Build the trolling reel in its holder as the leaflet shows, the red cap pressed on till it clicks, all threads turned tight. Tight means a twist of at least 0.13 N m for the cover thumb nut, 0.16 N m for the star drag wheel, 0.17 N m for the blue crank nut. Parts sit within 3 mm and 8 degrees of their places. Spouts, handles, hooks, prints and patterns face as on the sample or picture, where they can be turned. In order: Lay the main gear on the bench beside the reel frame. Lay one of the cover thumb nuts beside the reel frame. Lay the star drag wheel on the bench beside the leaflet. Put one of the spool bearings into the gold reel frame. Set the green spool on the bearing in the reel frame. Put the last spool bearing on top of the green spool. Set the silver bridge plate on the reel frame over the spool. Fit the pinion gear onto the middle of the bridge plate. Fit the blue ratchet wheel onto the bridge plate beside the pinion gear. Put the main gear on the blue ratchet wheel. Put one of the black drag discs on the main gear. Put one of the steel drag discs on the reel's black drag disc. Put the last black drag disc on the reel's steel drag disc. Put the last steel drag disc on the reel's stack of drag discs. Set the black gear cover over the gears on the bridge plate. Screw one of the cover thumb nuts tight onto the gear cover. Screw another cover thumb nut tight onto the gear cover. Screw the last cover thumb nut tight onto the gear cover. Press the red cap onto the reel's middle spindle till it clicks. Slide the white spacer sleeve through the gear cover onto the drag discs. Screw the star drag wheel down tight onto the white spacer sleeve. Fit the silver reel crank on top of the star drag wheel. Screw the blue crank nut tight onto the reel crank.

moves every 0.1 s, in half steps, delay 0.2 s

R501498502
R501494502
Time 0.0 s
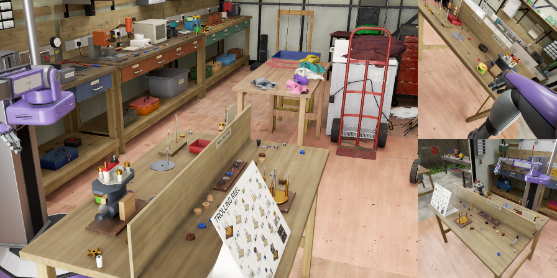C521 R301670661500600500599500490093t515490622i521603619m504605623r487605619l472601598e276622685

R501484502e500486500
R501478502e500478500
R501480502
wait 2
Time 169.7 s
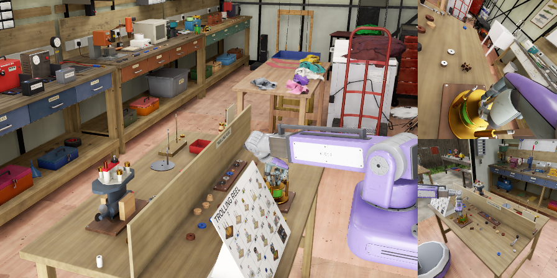C521 R567706661500600500587500550014t516532622i524561623m506561623r492529564l483531557e561651625

Rt500499500i500501500
Rt500496500i500507501m500506500r500500501
Rt499492500i499508500m500511500r499500503l499501504
Rt498491500i500507500m500512500r499501509l499500506
Rt498492500i500503499m500509499l500500510
Rt498495500m500505499l500500506
Rt499498500i500500499m500500499r500502505l500501506
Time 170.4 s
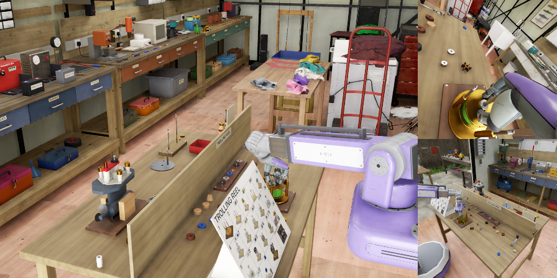C521 R567707661500600500587500550031t516525622i523570624m506571623r492529568l482531560e561651625

Rt500501500m500497501r500501503l500501502
Rm500496501r500501503l500501502
Rt500502500m500497501l500501503
Rt500502500m500498500
Rt500502500
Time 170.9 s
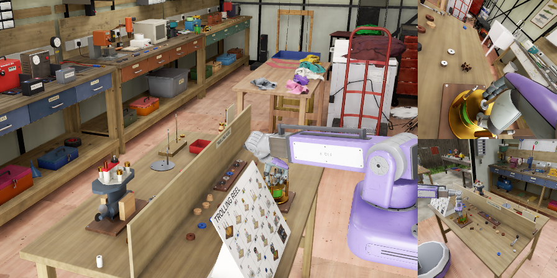C521 R567707661500600500587500550035t515521622i524571623m506573623r492531577l482532567e561651625

Rt501506499i500498500m500497499r500500499
Rt501512497i499495499m500493498r500499496l501499497
R500500500t501515496i499493499m500492498
Rt500497501i500502500m500502501r500500501l500500501
R500500500t499492503
R502500501t499490503
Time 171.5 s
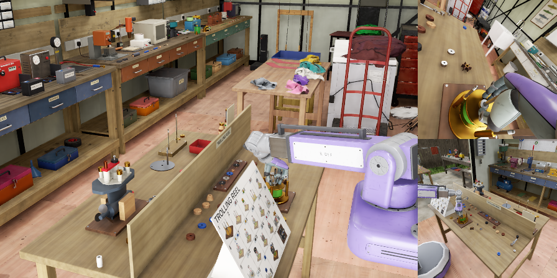C521 R567707661500600500587500550022t516530620i523568622m506567622r492531576l482532568e561651625

Rt500495501
Rt500496500m500503500l500500501
hold
R500498500
R500474500t500497501m500502501
R500448500t500499501m500501501
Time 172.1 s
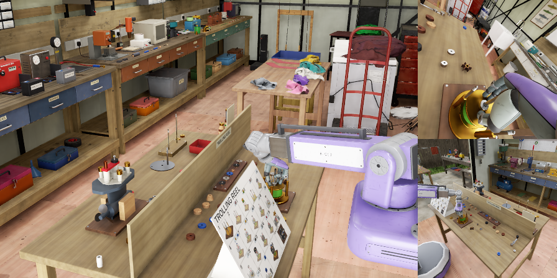C521 R567707661500600500587500550031t515525622i523571623m506570622r492531578l482532570e561651626

R501424498t500501500m500499500
R499414502
R489414519
R476420539t500501500
R461438565
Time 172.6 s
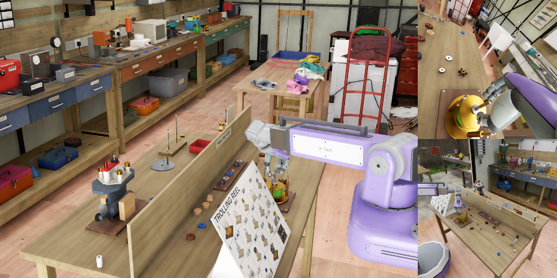C521 R567694661500600500587500550032t515523622i523571623m506571623r492531578l482532570e561641625

R452452583
R450458594
R454460591
R462472578
R471486560
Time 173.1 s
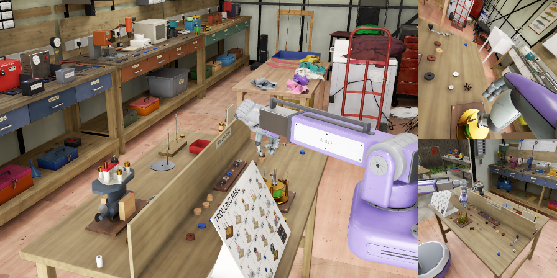C521 R558679677500600499587500549031t515524622i523571623m506571623r492531578l482532570e551628641

R483496532
hold
R501498498
hold
hold
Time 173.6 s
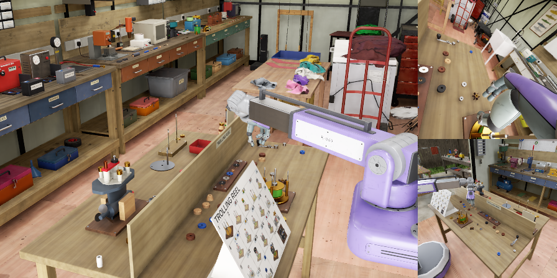C521 R551675690500600500587500549031t515524622i523571623m506571623r492531578l482532570e545625653

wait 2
Rt500497501i500505501m500497499
Rt500486502i498516500m499488495
Rt500478502i495525498m499475481
Rt500470499i495527496m500471470
Ri495518496m501480473
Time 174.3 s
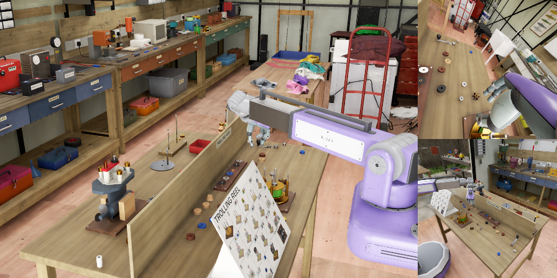C521 R551675690500600500587500550040t515517624i523580623m506563620r492531578l482532570e545625653

Rt500486498i496509497m501491485
Rm500496493
Rm500498495
B500499500
B500490500
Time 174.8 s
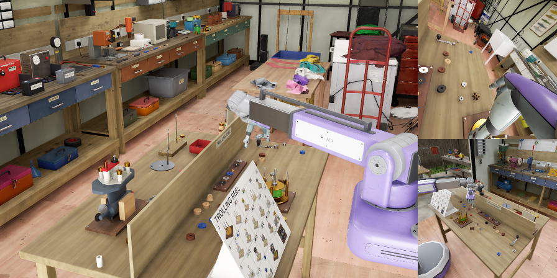C521 R551675689500600500587500550065t515490622i516603619m506537590r492531578l482532570e545625653

B500475500
B501459499
B501450499
B501449499
B501457500
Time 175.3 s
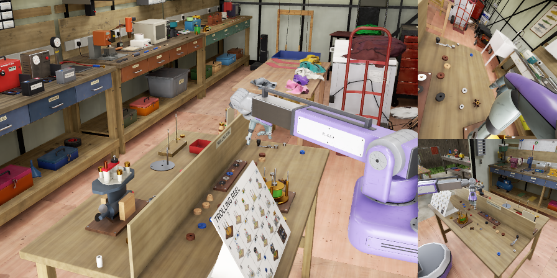C521 R556675700500600500587500549065t515490622i516603619m506537587r492531578l482532570e548625661

R500496496 B501471500
B502488500
B510497500
B520498500
B524496500
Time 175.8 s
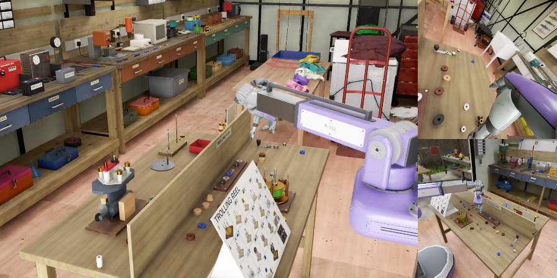C521 R561675716500600500587500549065t515490622i516603619m506537587r492531578l482532570e554625679

B517496500
hold
B501500500
B501500500
B503499500
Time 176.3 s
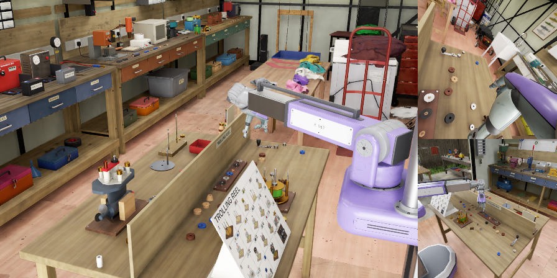C521 R553675720500600500587500549065t515490622i516603619m506537587r492531578l482532570e547625683

B504499500
B505499500
B506499500
B507499500
B508499500
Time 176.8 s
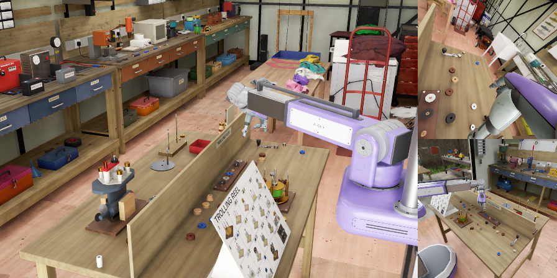C521 R552675721500600500587500549065t515490622i516603619m506537587r492531578l482532570e546625684

B509498500
B509498500
B510498500
B510498500
B511498500
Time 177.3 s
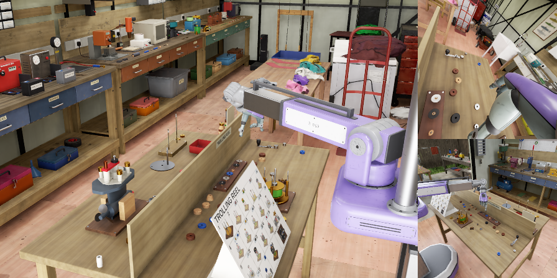C521 R548675723500600500587500549065t515490622i516603619m506537587r492531578l482532570e542625686

B511498500
B511498500
B511497500
B511497500
B511498500
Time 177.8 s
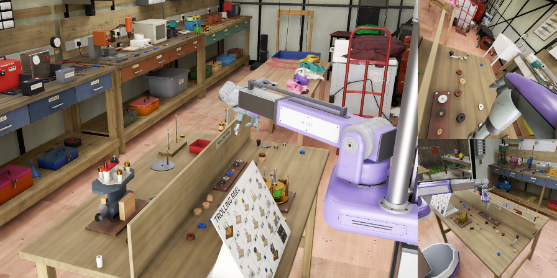C521 R544675726500600500587500549065t515490622i516603619m506537587r492531578l482532570e537625689

B511498500
B510498501
B510498501
B509498500
B509498500
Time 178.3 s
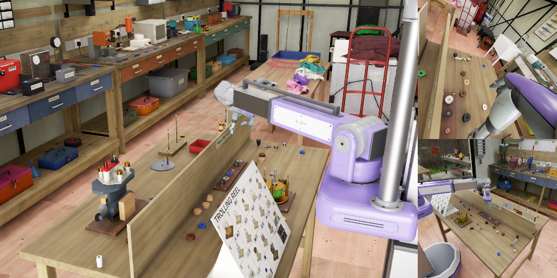C521 R538675729500600500587500550065t515490622i516603619m506537587r492531578l482532570e532625692

B508499500
B507499500
B506499500
B505499500
B504499500
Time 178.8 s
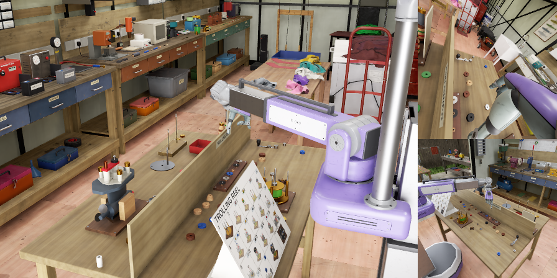C521 R535675731500600500587500549065t515490622i516603619m506537587r492531578l482532570e528625694

B503499500
hold
hold
B501500500
hold
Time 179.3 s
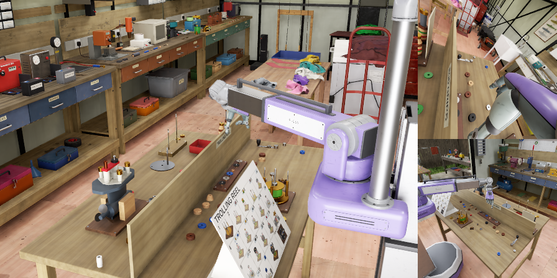C521 R533675732500600500587500549065t515490622i516603619m506537587r492531578l482532570e527625695

B502499500
B503499500
B504499500
B505499500
B505499500
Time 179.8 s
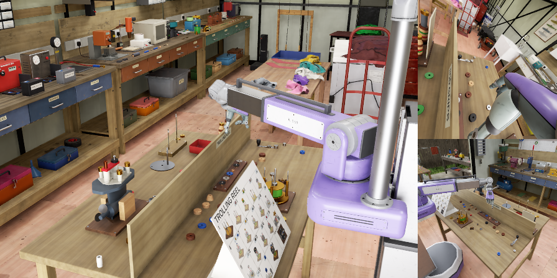C521 R533675732500600500587500549065t515490622i516603619m506537587r492531578l482532570e526625696

B505499500
B505499500
B505499500
B504499500
B503500500
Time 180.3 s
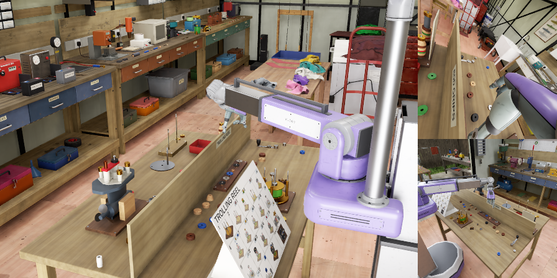C521 R530675734500600500587500549065t515490622i516603619m506537587r492531578l482532570e524625697

Rt503499499 B503500500
Rt505498499
hold
Rt507496500
Rt508496500
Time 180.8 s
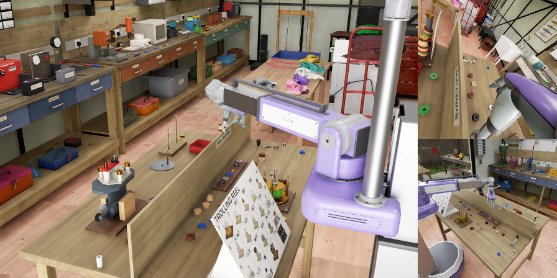C521 R529675734500600500587500550062t511493622i516603619m506537587r492531578l482532570e523625698

hold
Rt509495499
Rt509495499
Rt510495499
Rt510494499
Rt511494499
Rt499500500
Rt495503501
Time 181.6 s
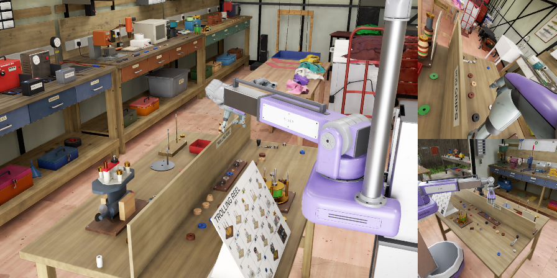C521 R529675734500600500587500550066t519489622i516603619m506537587r492531578l482532570e523625698

Rt494503501
hold
Rt498501500
Rt498501500
Rt498501500
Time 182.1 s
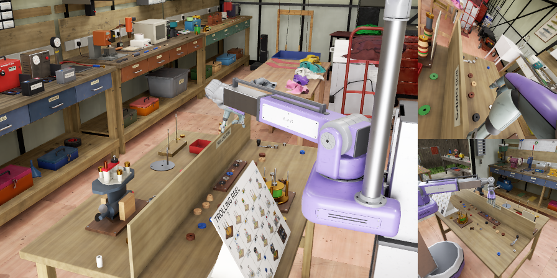C521 R529675735500600500587500550066t516489622i516603619m506537587r492531578l482532570e522625698

hold
Rt499501500
hold
Rt500501500
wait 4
Rt501501500
hold
R501494498
R501482498t501500500
R501470498t500499500
R502466501
R502472501
R500482500
